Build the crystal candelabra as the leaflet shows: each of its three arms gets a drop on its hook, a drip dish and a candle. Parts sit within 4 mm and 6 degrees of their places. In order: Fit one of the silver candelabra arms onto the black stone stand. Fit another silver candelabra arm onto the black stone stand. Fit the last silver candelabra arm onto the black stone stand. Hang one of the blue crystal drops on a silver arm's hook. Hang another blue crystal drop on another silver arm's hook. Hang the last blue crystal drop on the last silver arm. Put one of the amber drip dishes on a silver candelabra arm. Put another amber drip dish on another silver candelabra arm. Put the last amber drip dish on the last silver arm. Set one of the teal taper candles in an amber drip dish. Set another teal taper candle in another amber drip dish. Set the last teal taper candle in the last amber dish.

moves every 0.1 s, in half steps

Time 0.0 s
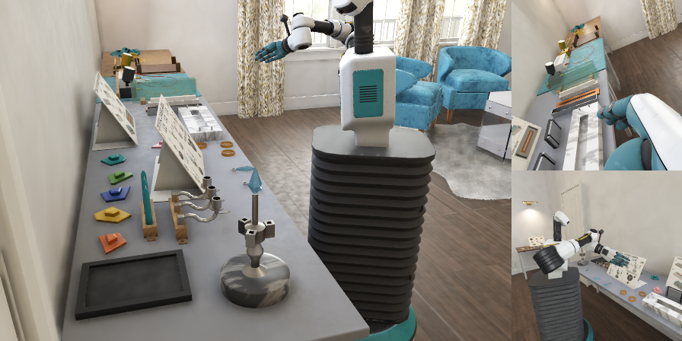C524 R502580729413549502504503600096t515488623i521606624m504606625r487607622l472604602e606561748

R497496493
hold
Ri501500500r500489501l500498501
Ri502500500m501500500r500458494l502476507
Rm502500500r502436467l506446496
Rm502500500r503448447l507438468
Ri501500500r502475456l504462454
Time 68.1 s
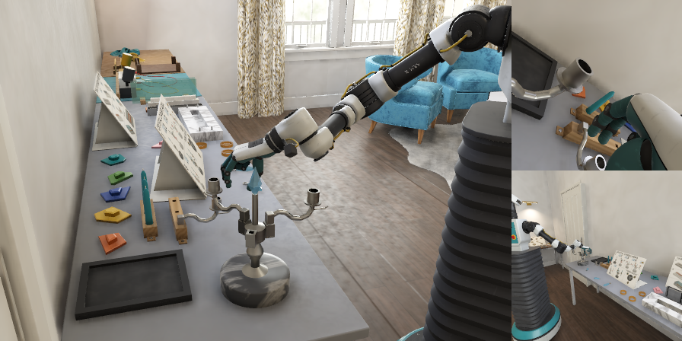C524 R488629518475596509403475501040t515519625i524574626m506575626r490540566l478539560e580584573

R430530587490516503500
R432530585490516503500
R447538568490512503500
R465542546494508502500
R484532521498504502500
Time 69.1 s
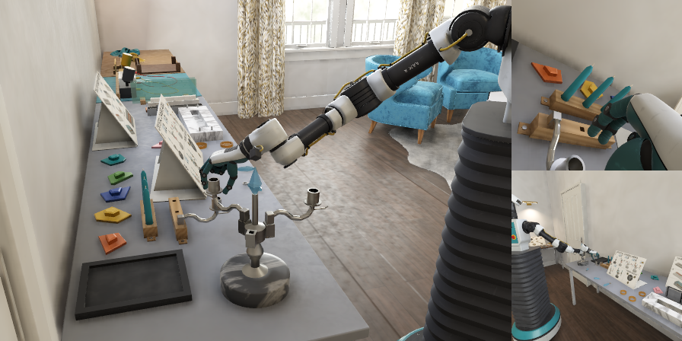C524 R472640538474596504405474515040t515519625i524574626m506575626r490540566l478539560e579583570

R502514498
R502528498
R502536498
R502538496
R502532498
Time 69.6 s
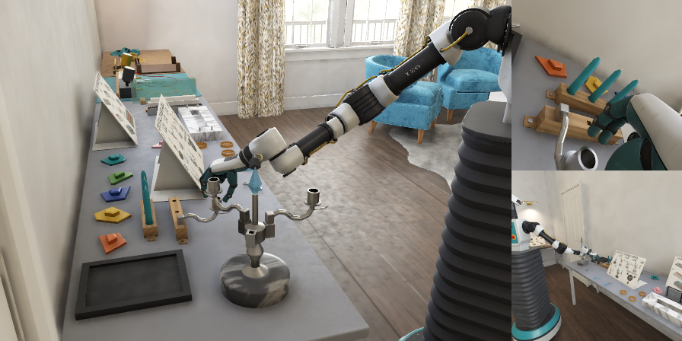C524 R472648537474597504405474515040t515519625i524574626m506575626r490540566l478539560e580588565

R502522498t500505500i500493500m500494500
R504514498
R504506500t500505500i500493500m500494500
Rt500505500i500493500m500494500
Rt500505500i500493500m500494500
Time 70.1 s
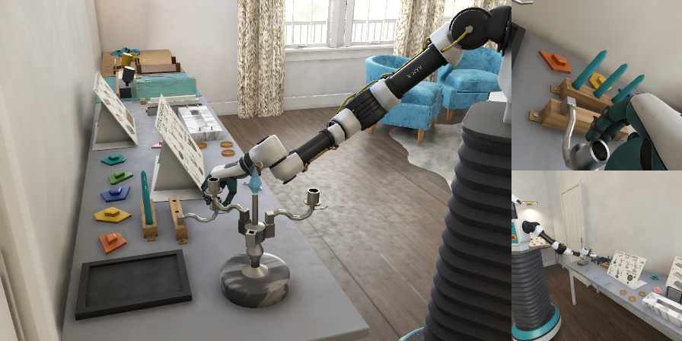C524 R472652537474597504405474515029t515524625i524567626m506568626r490540566l478539560e581590561

Rt500500499i500493500m500494500
Rt500502499i499497499m500499499
Rt501510498i499494498m500496498r500500499
Rt501518496i498492497m500494497r500500497l501500497
Rt502523493i498489496m500491496
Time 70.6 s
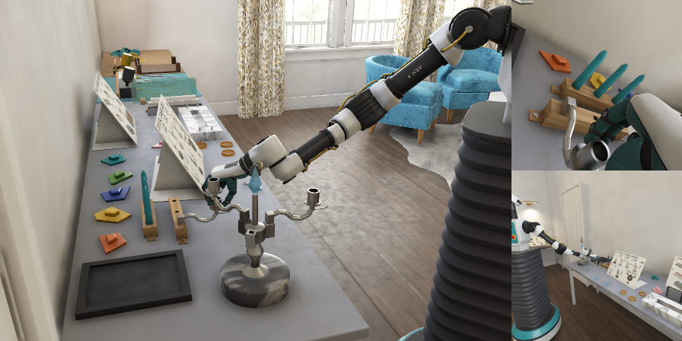C524 R472652537474597504405474515023t515525624i524563626m506564625r490540565l479539559e581590561

Rr500500497
Rm500490496r500500497l501500497
Rt503522494
Rr500500497
Rr500500497l500500498
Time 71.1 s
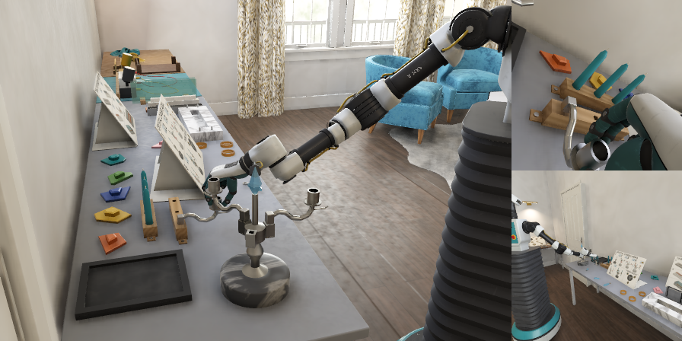C524 R472652537475597504404474515022t515526624i524562626m506564625r490540561l479539555e581590561

R502494500
R502476500500500502500
R502456500498500504500r500501498l500501498
R502440500498500506500
R504438500500500506500
